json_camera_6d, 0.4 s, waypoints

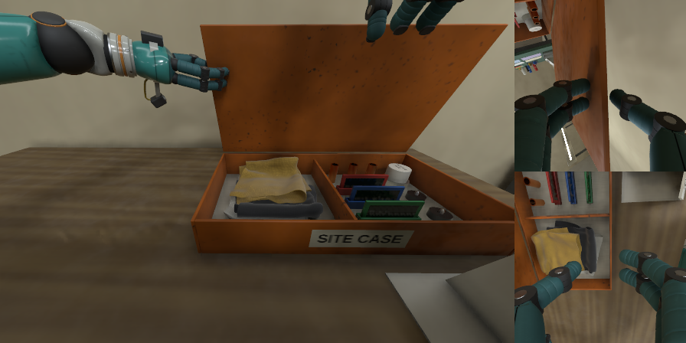R 134 -149 169, 0 85 52, 0 52 -85, 41, tips 0 -29 146, 12 28 146, -12 29 147. L -83 -208 369, 87 -11 49, -40 -72 56, 21, tips 0 19 146, 12 -19 147, -12 -19 147. Base. Head 0 28. Camera 269, 0 -88 -47
{"right": {"position": [0.134, -0.149, 0.169], "rotation": [1.000, 0.003, 0.005, 0.003, 0.521, -0.854], "gripper": 0.041, "thumb": [0.000, -0.029, 0.146], "index": [0.012, 0.028, 0.146], "middle": [-0.012, 0.029, 0.147]}, "left": {"position": [-0.083, -0.208, 0.369], "rotation": [-0.292, 0.682, 0.670, -0.404, -0.723, 0.560], "gripper": 0.021, "thumb": [0.000, 0.019, 0.146], "index": [0.012, -0.019, 0.147], "middle": [-0.012, -0.019, 0.147]}, "base": [0.000, 0.000, 0.000], "head": [0.001, 0.489]}

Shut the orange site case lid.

{"right": {"position": [0.134, -0.150, 0.169], "rotation": [1.000, 0.002, 0.005, 0.003, 0.521, -0.854], "gripper": 0.041, "thumb": [0.000, -0.029, 0.145], "index": [0.012, 0.028, 0.146], "middle": [-0.012, 0.029, 0.146]}, "left": {"position": [-0.083, -0.190, 0.351], "rotation": [-0.325, 0.586, 0.742, -0.325, -0.806, 0.494], "gripper": 0.021, "thumb": [0.000, 0.019, 0.146], "index": [0.012, -0.019, 0.147], "middle": [-0.012, -0.019, 0.146]}, "base": [0.000, 0.000, 0.000], "head": [0.001, 0.488]}
